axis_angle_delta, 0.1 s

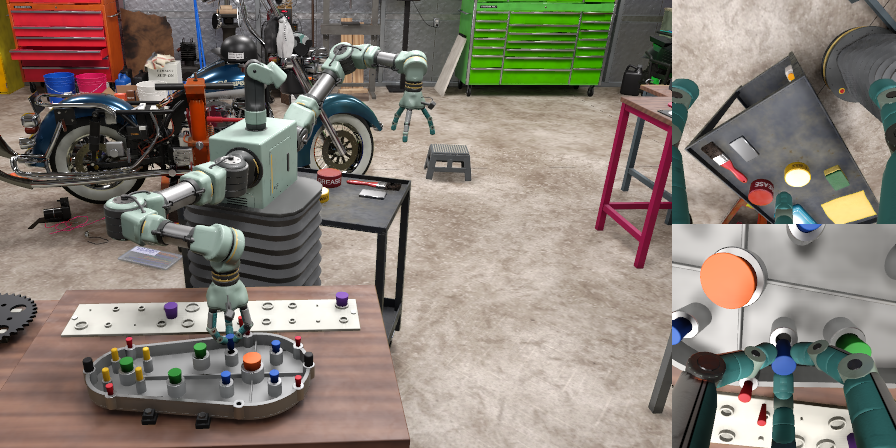R 244 -617 1084, 0 0 -100, -100 -4 0, 16, tips 0 -15 146, 13 7 147, -15 8 146. L 414 435 1299, 0 0 -100, 0 -100 0, 142, tips 0 82 147, 71 -41 147, -71 -41 147. Base. Camera 840 -1623 1909, -29 86 -42, 94 33 1

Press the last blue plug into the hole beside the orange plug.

right position: 0.0 0.0 0.0; rotation: -0.82 0.55 -0.13 0.1; gripper: 0.0; thumb: 0.0 0.4 -0.2; index: -0.6 -0.3 -0.3; middle: 0.5 -0.3 -0.2
left position: 0.0 0.0 0.0; rotation: -0.44 0.89 0.05 0.1
base: 0.0 0.0 0.0
